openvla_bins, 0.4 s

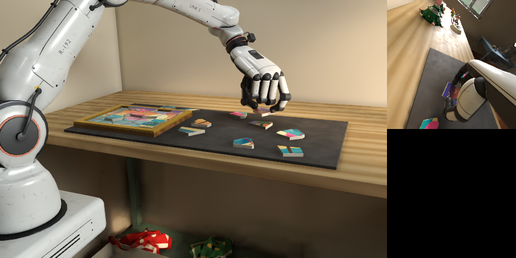R 203 -50 1053, 4 96 29, 67 19 -71, 28, tips 24 33 155, 23 100 157, 9 64 89, -14 61 80, -31 59 73. Camera 309, -3 -96 -29

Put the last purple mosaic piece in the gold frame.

44 122 155 128 101 120 23 128 128 128 128 128 128 128 128 128 128 128 128 128 128 128
